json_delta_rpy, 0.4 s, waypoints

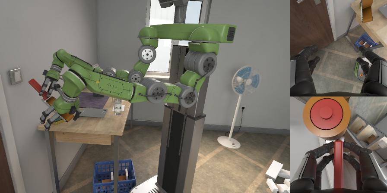R 649 -416 311, 51 32 -80, -1 93 37, 15, tips 19 -15 146, 18 16 146, -18 16 146, -18 -16 146. L 654 -61 304, 16 -55 -82, -96 -27 0, 104, tips 18 60 147, 18 -60 147, -18 -61 147, -18 60 146. Base. Camera 800 664 657, -61 -72 -33, -78 62 6

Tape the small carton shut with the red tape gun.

{"right": {"position": {"x": -3.3, "y": -1.2, "z": 2.8}, "rotation": {"roll": 0.1, "pitch": 0.1, "yaw": 0.0}, "grip": 0.01, "thumb": {"thumb_x": 0.0, "thumb_y": 25.9, "thumb_z": -13.0}, "index": {"index_x": 0.0, "index_y": -33.5, "index_z": -18.7}, "middle": {"middle_x": 0.0, "middle_y": -33.1, "middle_z": -17.1}, "ring": {"ring_x": 0.0, "ring_y": 32.4, "ring_z": -17.6}}, "left": {"position": {"x": -2.9, "y": -0.3, "z": 1.9}, "rotation": {"roll": 0.0, "pitch": -0.1, "yaw": 0.0}, "thumb": {"thumb_x": 0.0, "thumb_y": 0.1, "thumb_z": 0.0}, "index": {"index_x": 0.0, "index_y": -0.3, "index_z": -0.1}, "middle": {"middle_x": 0.0, "middle_y": -0.3, "middle_z": -0.1}, "ring": {"ring_x": 0.0, "ring_y": -0.1, "ring_z": 0.7}}, "base": {"forward": -49.0, "left": -20.0, "turn_left": 0.0}}
